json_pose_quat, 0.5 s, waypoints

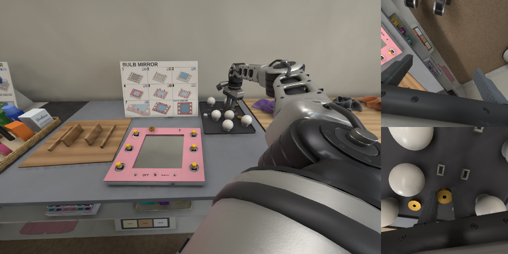R 363 -689 43, 0 0 -100, 92 -39 0, 24. L 293 199 396, 0 0 -100, 0 100 0, 110. Base. Head -48 39. Camera 98 -63 427, 52 -57 -63, -74 -68 0
{"right": {"position": [0.363, -0.689, 0.043], "rotation": [0.001, -0.832, -0.554, 0.001], "gripper": 0.024}, "left": {"position": [0.293, 0.199, 0.396], "rotation": [0.000, 0.000, -1.000, 0.000], "gripper": 0.110}, "base": [0.000, 0.000, 0.000], "head": [-0.830, 0.688]}

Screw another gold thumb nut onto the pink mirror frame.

{"right": {"position": [0.367, -0.600, 0.093], "rotation": [0.002, -0.697, -0.717, 0.000], "gripper": 0.000}, "left": {"position": [0.292, 0.200, 0.396]}}
